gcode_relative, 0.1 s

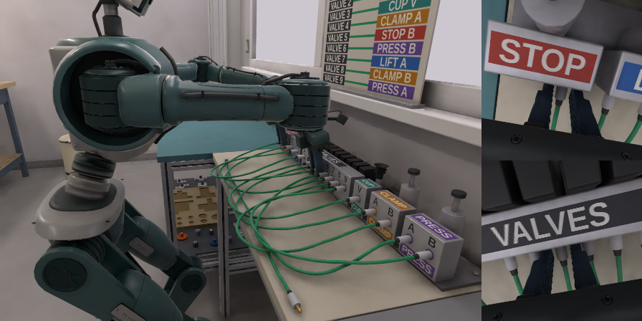R 533 -2 857, 21 0 -98, 1 -100 0, 21. L 532 284 857, 21 0 -98, 0 -100 0, 20. Base. Camera 140 -765 1184, 20 92 -34, 98 -22 0

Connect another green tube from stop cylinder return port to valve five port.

T1 G91 G1 X0.0 Y0.0 Z0.0 A0.0 B0.0 C0.0 S22.1
T2 G91 G1 X0.0 Y0.0 Z0.0 A0.0 B0.0 C0.0 S22.0
